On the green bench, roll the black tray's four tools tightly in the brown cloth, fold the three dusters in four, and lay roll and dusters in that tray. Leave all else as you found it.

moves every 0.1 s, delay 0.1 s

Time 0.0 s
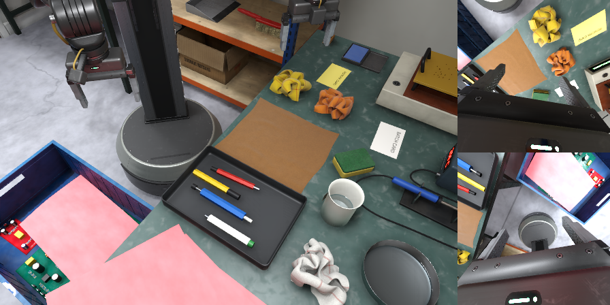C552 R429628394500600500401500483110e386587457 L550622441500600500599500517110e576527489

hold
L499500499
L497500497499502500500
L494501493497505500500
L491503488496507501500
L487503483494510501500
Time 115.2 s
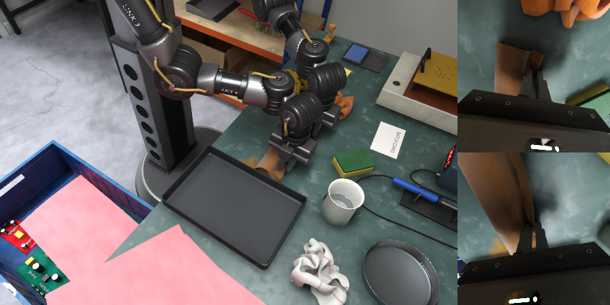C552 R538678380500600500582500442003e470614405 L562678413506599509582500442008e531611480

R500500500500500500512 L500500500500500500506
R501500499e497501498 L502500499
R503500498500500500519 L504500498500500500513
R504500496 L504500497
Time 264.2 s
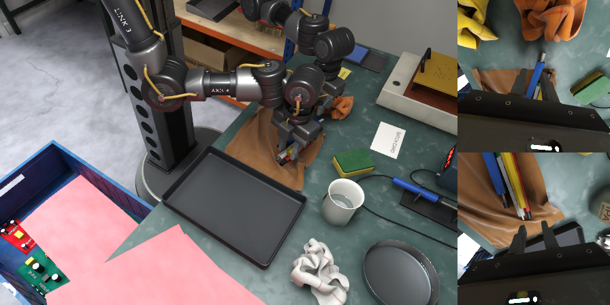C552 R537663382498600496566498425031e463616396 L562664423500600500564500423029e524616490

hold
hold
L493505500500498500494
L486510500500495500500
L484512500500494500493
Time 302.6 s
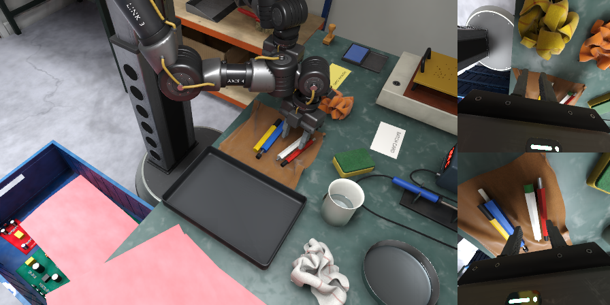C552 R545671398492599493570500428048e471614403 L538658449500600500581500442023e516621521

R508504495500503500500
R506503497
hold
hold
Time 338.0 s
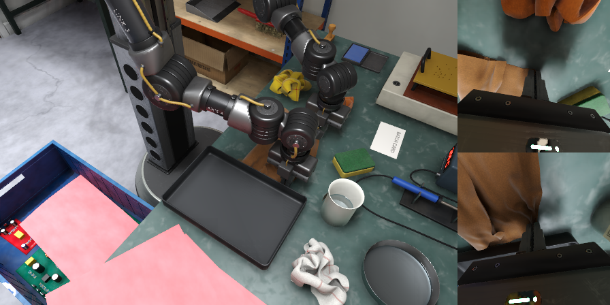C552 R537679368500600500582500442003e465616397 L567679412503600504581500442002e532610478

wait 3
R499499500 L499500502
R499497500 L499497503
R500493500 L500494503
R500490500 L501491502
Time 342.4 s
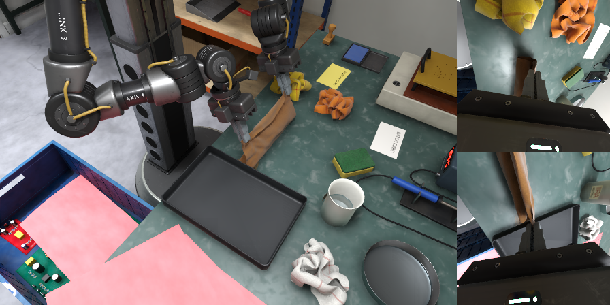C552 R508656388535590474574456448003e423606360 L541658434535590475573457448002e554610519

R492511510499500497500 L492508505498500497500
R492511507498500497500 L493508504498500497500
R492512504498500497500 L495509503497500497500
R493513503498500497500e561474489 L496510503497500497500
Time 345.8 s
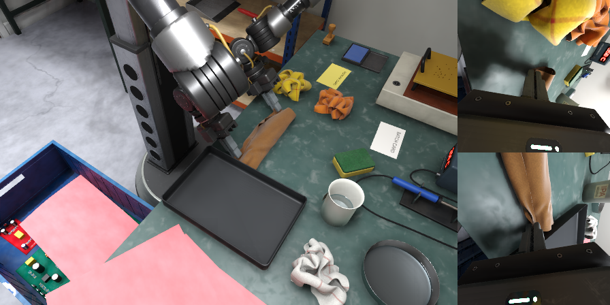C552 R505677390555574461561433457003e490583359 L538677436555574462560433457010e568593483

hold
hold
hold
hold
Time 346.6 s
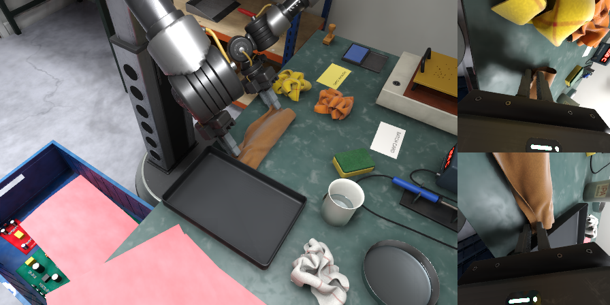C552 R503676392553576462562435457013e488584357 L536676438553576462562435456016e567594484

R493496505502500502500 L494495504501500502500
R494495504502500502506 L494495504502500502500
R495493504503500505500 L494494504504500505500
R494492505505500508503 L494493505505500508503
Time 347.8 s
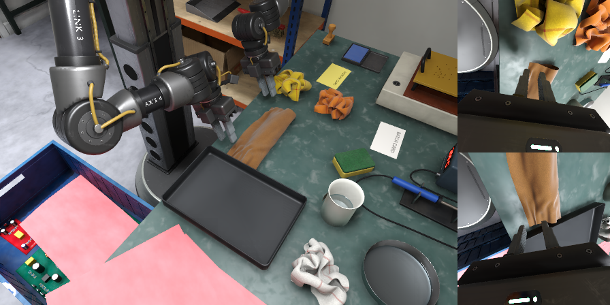C552 R499666397532592477576461448032e428606359 L532666443532592478575461447022e552611523

R508493503502501504507e465526557 L506492501503500504500
R514491504503501506500e479528574 L509489499504500506500
R517492506503501508506 L512488500505500507500
R521492509504501509500 L515487500505500507500
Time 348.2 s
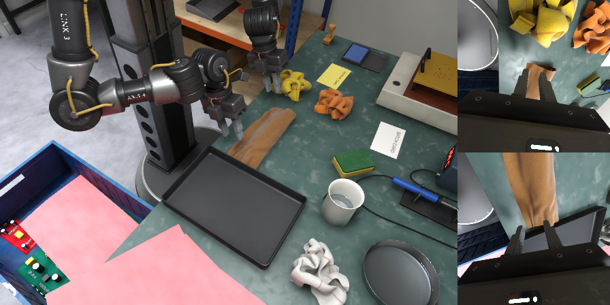C552 R502664398524595481578470445045e417615381 L535662443524595482578470445022e540616528

R524493509504501509507 L517488500506500507503
R523496509504501509500 L517490498506500508500
R522497509503501508503 L516491497505500507500
R519498509502500506500 L514492497504499505500
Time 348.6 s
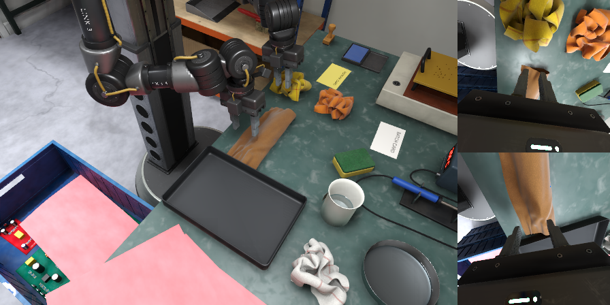C552 R513661401509599487581485443055e432621408 L542657443511599491580486442022e517621521

R517499508501500505504 L514492497503499504500
R516501508501500504500 L514492496503500503500
R516501507501500503504 L515492496503500503500
R515502506501500503500 L516494496503500504500
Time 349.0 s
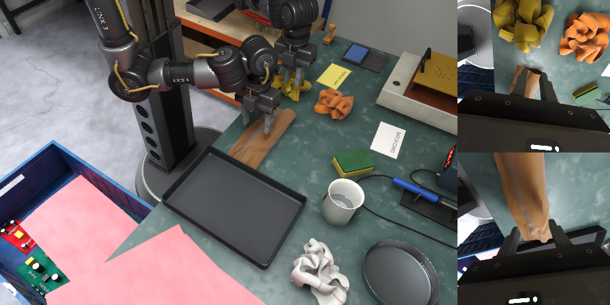C552 R520662404503599489582491443063e443621410 L548654442506600496581493442025e517621513

R515503507501501504503 L515495495502500504500
R515505507501501504500 L515495495503500503500
R514505508501500504504 L513496497503500502500
R513506507501500504500 L508498498
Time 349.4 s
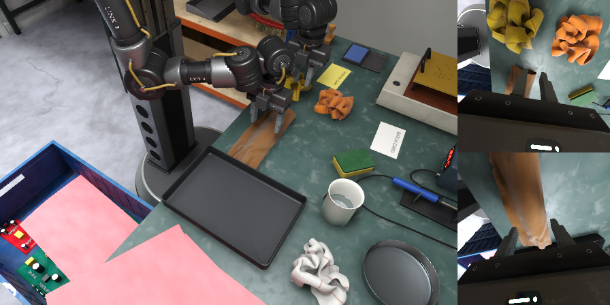C552 R525663407497600490581496442070e450620411 L554652440501600500581499442025e518620507

R511506506501500503500 L502499499500500501500
R506504503
hold
hold
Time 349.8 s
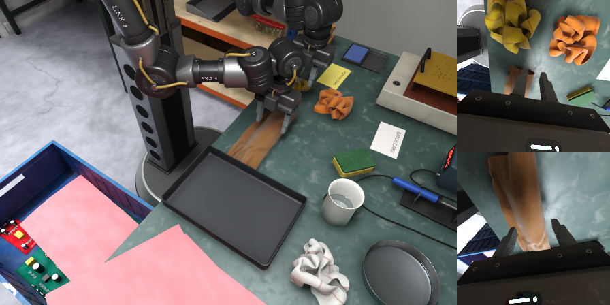C552 R529665409494599491582500442070e456619411 L555652440500600500581500442025e519620504

hold
hold
R499502500500500500503
R499505501500500500505
R499508501
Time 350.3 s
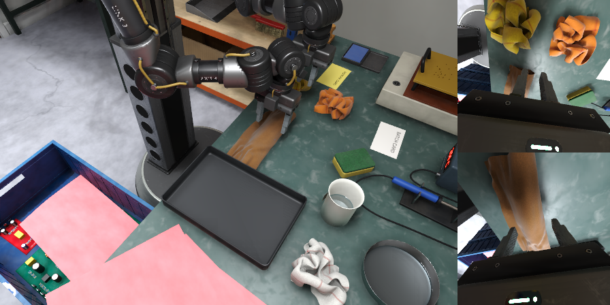C552 R529666409494599492582500442075e456619411 L555652440500600500581500442025e519620504

R499509500
R499509500
R499509501500500500505
R498508501
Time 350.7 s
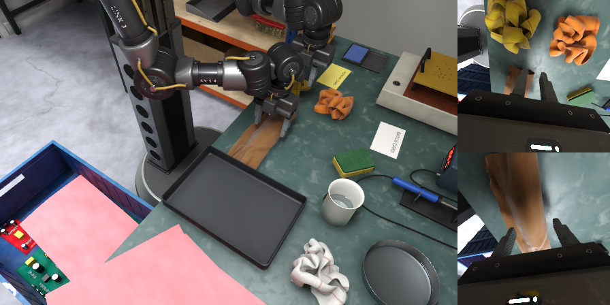C552 R528670409494599491582500442080e455619409 L555652440500600500581500442025e519620504

R499506500
hold
R500501500
hold
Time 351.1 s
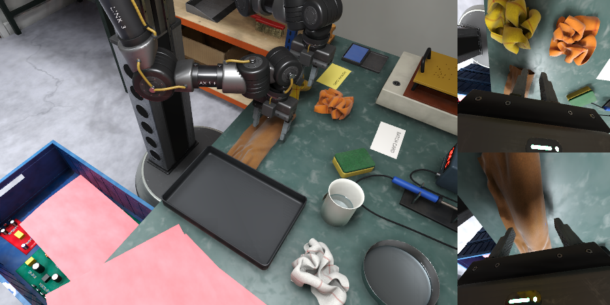C552 R528672409494599491582500442080e455619409 L555652440500600500581500442025e519620504

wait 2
R501500500500500500495
R502501499
hold
R501501499500500500495
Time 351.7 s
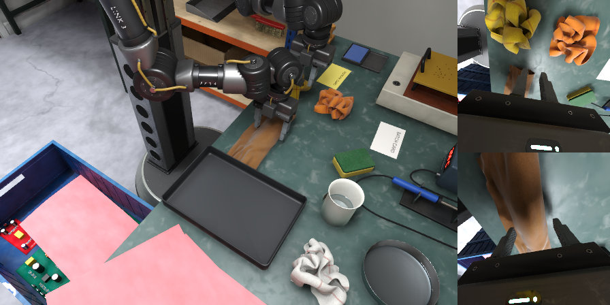C552 R529672409494599491582500442075e456619409 L555652440500600500581500442025e519620504

R501502500
R500502500500500500495
R500502500
R500503500500500500495
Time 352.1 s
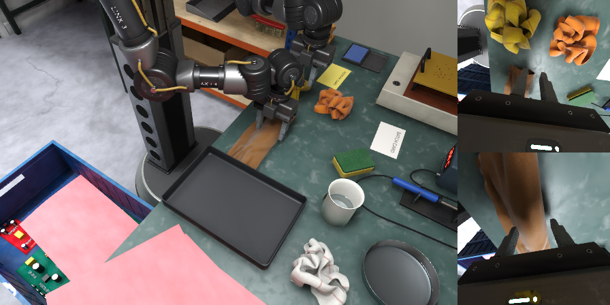C552 R529673409494599491582500442065e456619408 L555652440500600500581500442025e519620504

R500504500
R499505500
R500505500
R500506500
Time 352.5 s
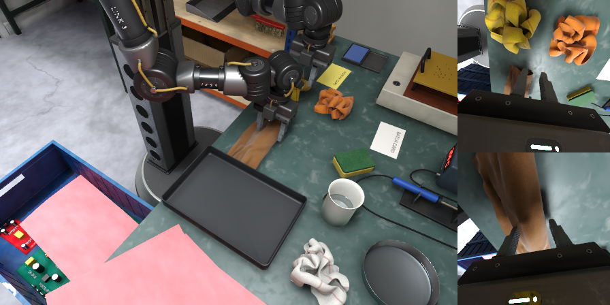C552 R529675409494599492582500442060e456619408 L555652440500600500581500442025e519620504

R500509500
R500512499500500499497
R500515499 L501501500
R499517499
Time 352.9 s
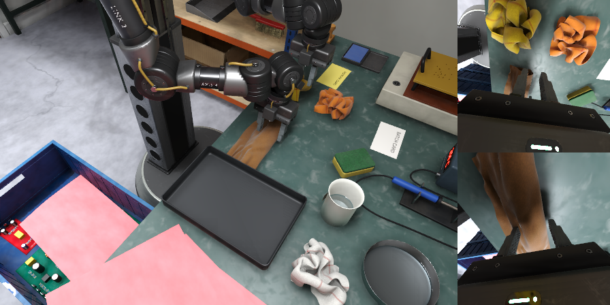C552 R529675409493600493582502443058e457618409 L555652440500600500581500442025e519620504

R500517499
R500517499498501498497
R500517499497501498500
R501517498497501498495
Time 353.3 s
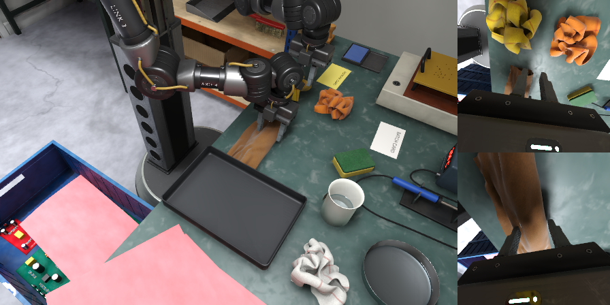C552 R529675409492599494582503443056e457618409 L555652440500600500581500442025e519620504

hold
R502517497497500497495
hold
hold
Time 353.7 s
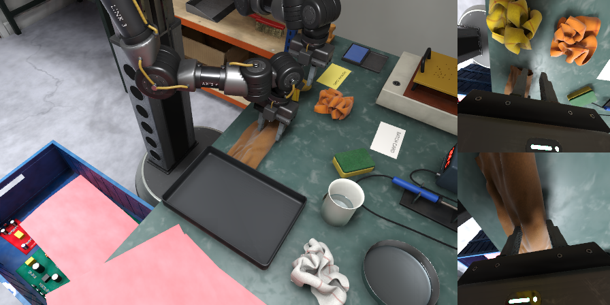C552 R528675409491599494582504443050e457618409 L555652440500600500581500442025e519620504

hold
R503517497
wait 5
R502517497497501497495
hold
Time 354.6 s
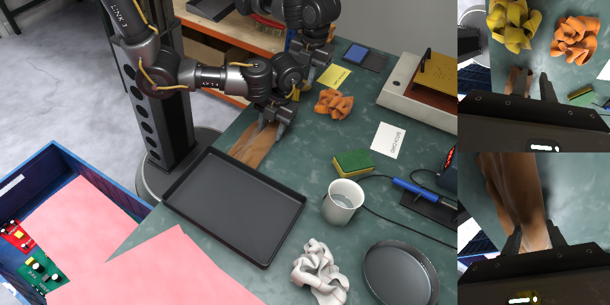C552 R529675409491599494582504443050e458618409 L555651440500600500581500442025e519620504

hold
R502517496497501497495
hold
R501517497497501497495
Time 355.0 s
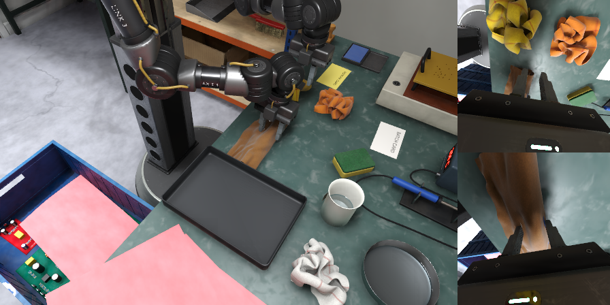C552 R529675409492599494582503443045e458618409 L555651440500600500581500442025e519620504

hold
R500517497497500498495
hold
hold
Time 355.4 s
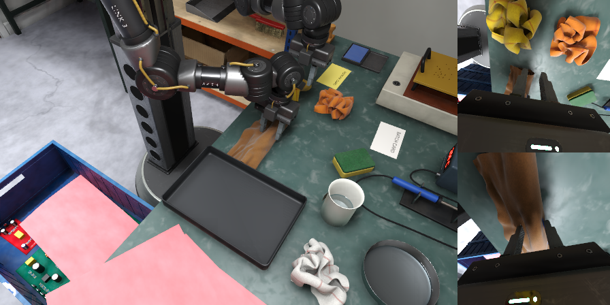C552 R529675409492599493582502443041e458618409 L555651440500600500581500442025e519620504

hold
hold
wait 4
R499512497498501498508
R499506497498501498490
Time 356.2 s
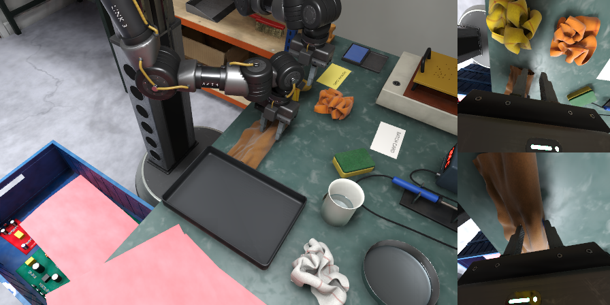C552 R529675409493600493582502442041e457619409 L555652440500600500581500442025e519620504

R499501497498500499500
R499496498498500500510
R499492499499500500510
R499489499500500500511
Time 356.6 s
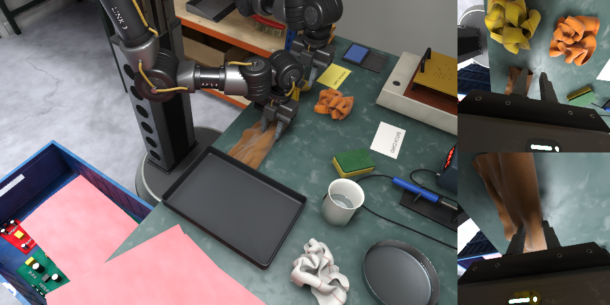C552 R529673409494599491581500442043e456619408 L555652440500600500581500442025e519620504

R499488500
R499489500500500500506
R500489499
R500488498500500500504
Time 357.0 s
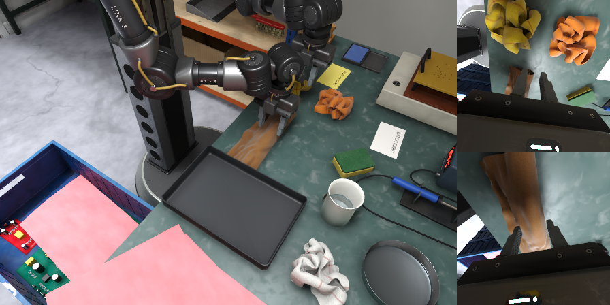C552 R529668408494599492582500442051e456619410 L555652440500600500581500442025e519620504

R499487499
R499486499499500500505
R499485499
R499486499
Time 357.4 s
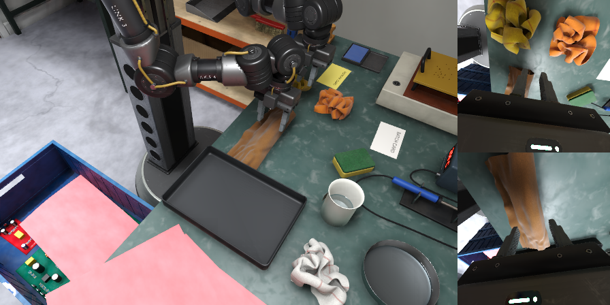C552 R528662408494599491582500442060e456619412 L555652440500600500581500442025e519620504

R499492499
hold
R499500500
hold
hold
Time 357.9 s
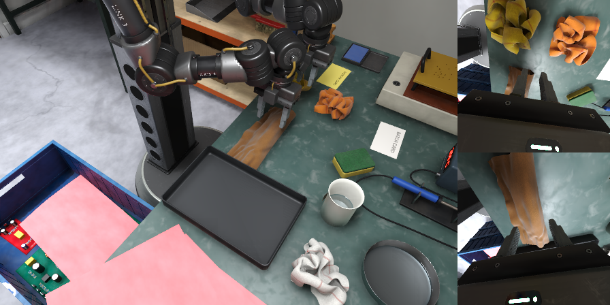C552 R528659408494599491581500442060e456619413 L555652440500600500581500442025e519620504

hold
R499505502500500500507
R499510504500500500513
R498512505
R498511505501500500509
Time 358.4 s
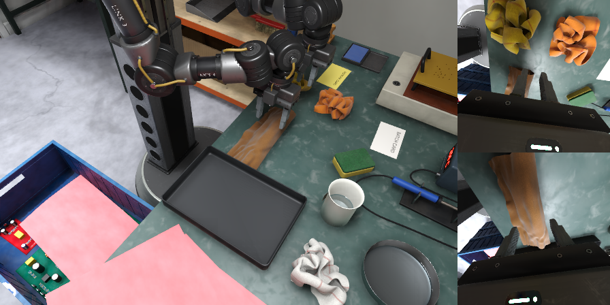C552 R528662409494599491582500442073e455619412 L555652440500600500581500442025e519620504

R498512504
R499513502
R500514501
R500515501
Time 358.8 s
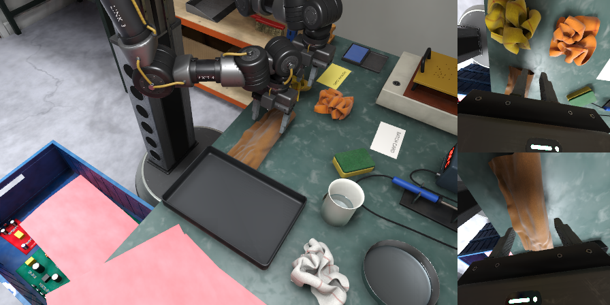C552 R527666410494599492582500442080e454619412 L555652440500600500581500442025e519620504

R500516500
R500516500
R500514500
R500512500
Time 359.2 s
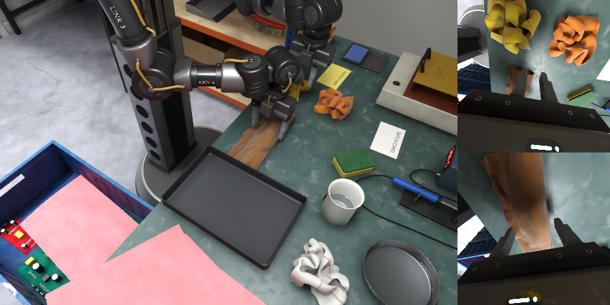C552 R527673410494599492582500442080e454619409 L555652440500600500581500442025e519620504

R500509500
R500508500
R500506500
R499506500
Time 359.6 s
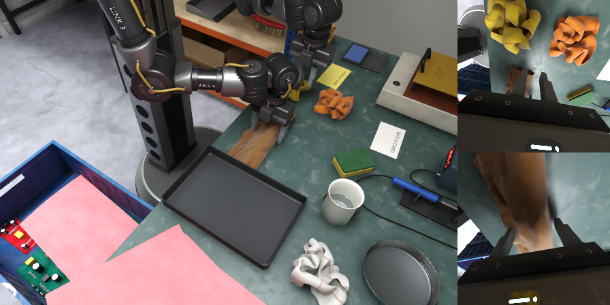C552 R527678410494599492582500442080e455619407 L555652440500600500581500442025e519620504

R499504500
R500503500
hold
hold
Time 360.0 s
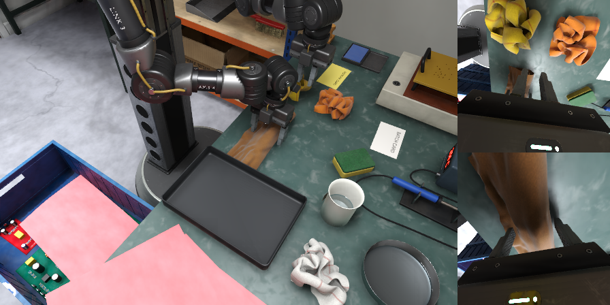C552 R527679410494599492582500442080e454619407 L555652440500600500581500442025e519620504

hold
hold
R500501500499500499495
hold
hold
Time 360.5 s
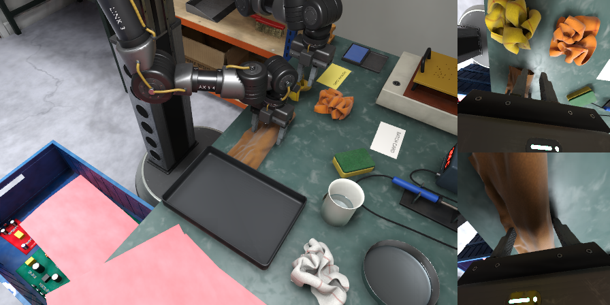C552 R527679410494599491582500442075e454619407 L555652440500600500581500442025e519620504

R501501499500500500500
R501502499500500500495
hold
R500501499500500499497
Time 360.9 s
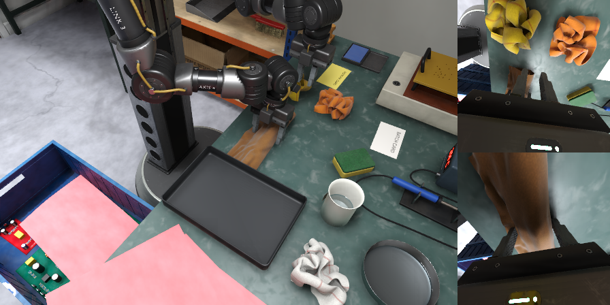C552 R527679410493599492582501442071e455619407 L555652440500600500581500442025e519620504

hold
hold
R501501499499500500500
R501501499499500500495
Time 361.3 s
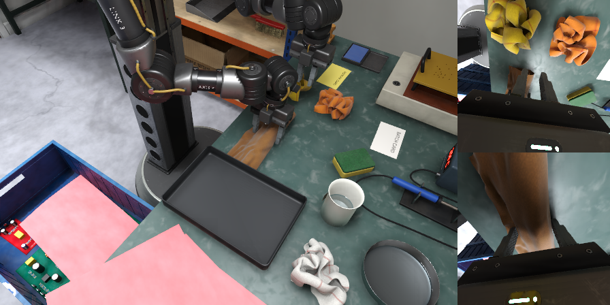C552 R527679410494600492582501442068e454619407 L555652440500600500581500442025e519620504

hold
hold
hold
R500502499499500499496
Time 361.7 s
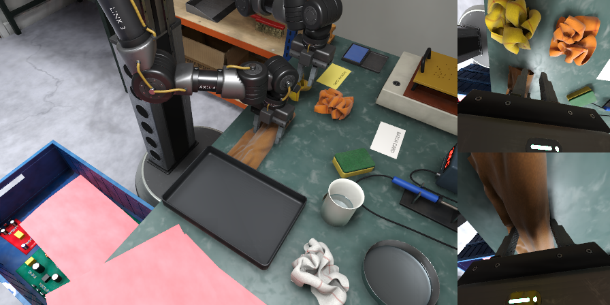C552 R527679410493599492582501443064e455619407 L555652440500600500581500442025e519620504

hold
hold
hold
R500502499500500500495
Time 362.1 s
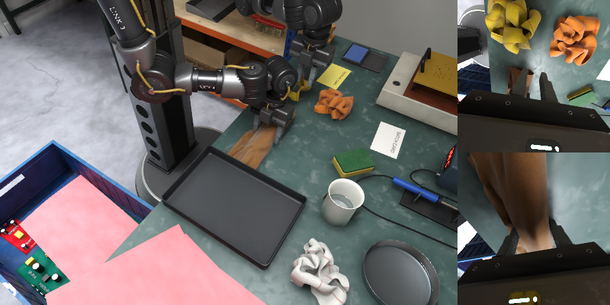C552 R527679410494599492582500443061e455619407 L555652440500600500581500442025e519620504

hold
hold
hold
R501501499499500499495
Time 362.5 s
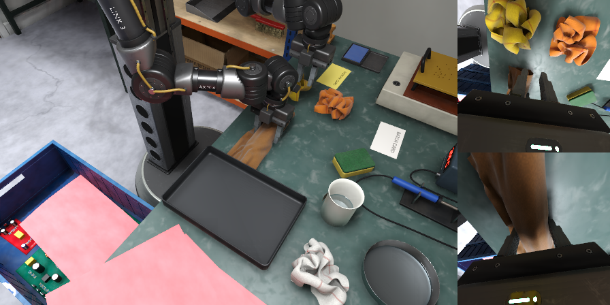C552 R527679410494599492582501443057e455619407 L555652440500600500581500442025e519620504

hold
hold
hold
R500502499500501500495
hold
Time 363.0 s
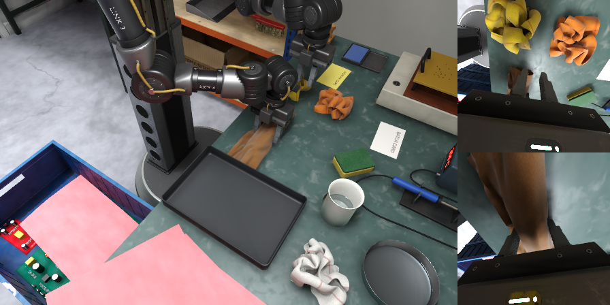C552 R527679410494599492582500443055e455619407 L555652440500600500581500442025e519620504

hold
hold
hold
hold
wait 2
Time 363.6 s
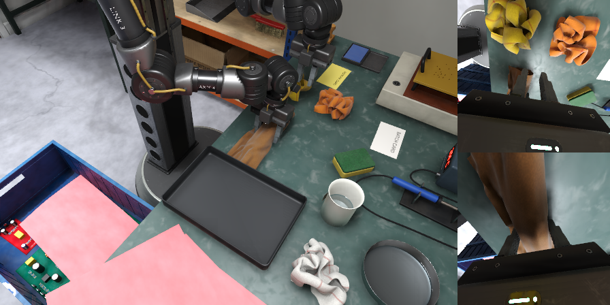C552 R527679410493599492582501442055e455619407 L555652440500600500581500442025e519620504

hold
hold
hold
hold
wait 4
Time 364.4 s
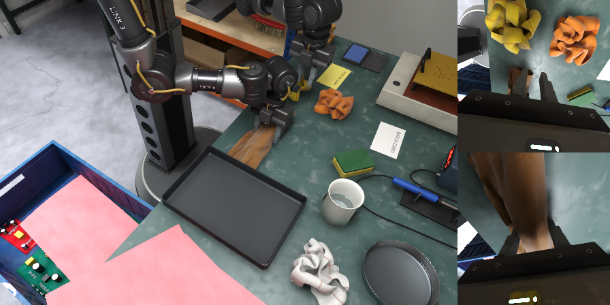C552 R527679410494599492582501442055e455619407 L555652440500600500581500442025e519620504

hold
hold
hold
hold
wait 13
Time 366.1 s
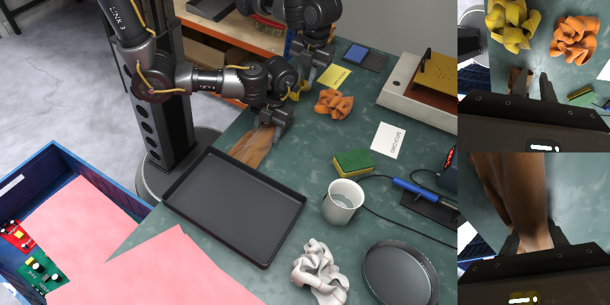C552 R527679410493599492582501442055e455619407 L555652440500600500581500442025e519620504

hold
hold
hold
hold
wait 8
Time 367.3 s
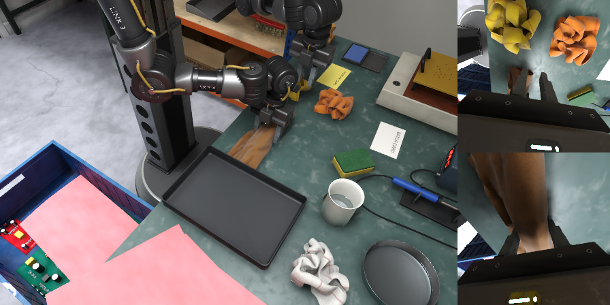C552 R527679410493599492582501442055e455619407 L555652440500600500581500442025e519620504

hold
hold
hold
hold
hold
